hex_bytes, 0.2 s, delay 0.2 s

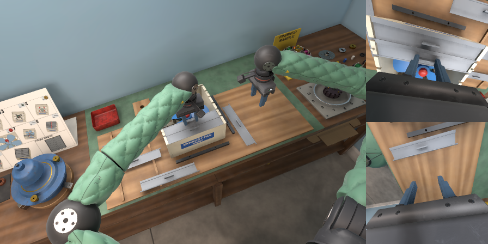R 232 727 616, 0 100 0, -36 0 93, 54. L -53 736 534, 1 100 1, -94 1 -34, 39. Base. Camera 879, -9 81 58, 99 11 0

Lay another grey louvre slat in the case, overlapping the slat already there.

80080080080080080082C8087F980B81B8047EE82B800800800
